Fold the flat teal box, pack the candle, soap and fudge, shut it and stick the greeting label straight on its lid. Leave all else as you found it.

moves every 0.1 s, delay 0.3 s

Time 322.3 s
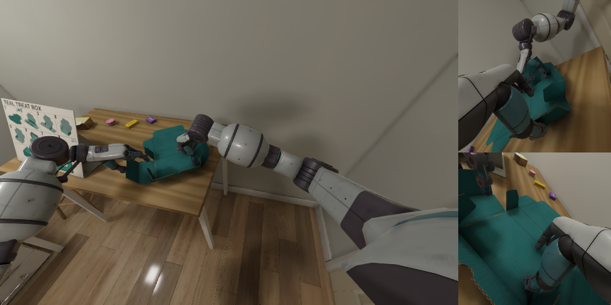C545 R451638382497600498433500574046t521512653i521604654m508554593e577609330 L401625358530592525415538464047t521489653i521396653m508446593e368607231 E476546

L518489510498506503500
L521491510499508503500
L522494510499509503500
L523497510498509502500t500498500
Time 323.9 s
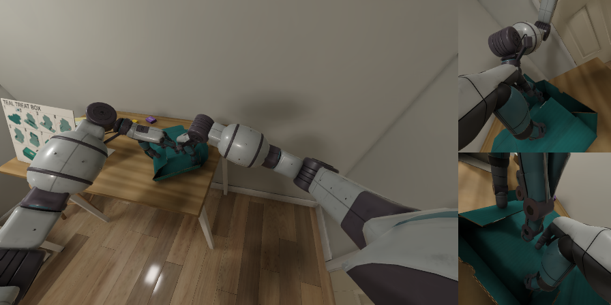C545 R451637382497600498433499574043t520515652i522603654m508554593e577609330 L430617367522597513403523489046t521487652i521396653m508446593e378600257 E476546

L476479505497484500500t500501501
Rt499503501i501495501 L473480511496487502500t501501501
L468482520494492505500
Rt499502501 L463487527492496507500
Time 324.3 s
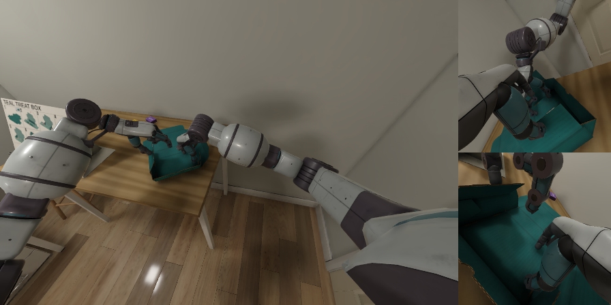C545 R451637382497600498433499574043t520515652i522603654m508554593e577609330 L422608368519597514408523467046t520488653i521396653m508446593e372597252 E476546

L463495532492499509500
Rt499501500 L466510531495500509500
Rt499500500 L471525529499500509500
Ri501496501 L477534524501500508500
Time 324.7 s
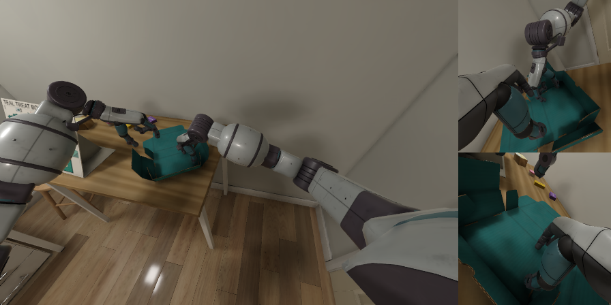C545 R451637382497600498433500574043t520516653i521603654m508554593e577609330 L410603375510599507409512460047t521488653i521396653m508446593e371586261 E476546

Rt499499500 L482533520501500507500e505497508
L489524515501500506500
Ri502497500
Rt499499500i502498500 L498505504
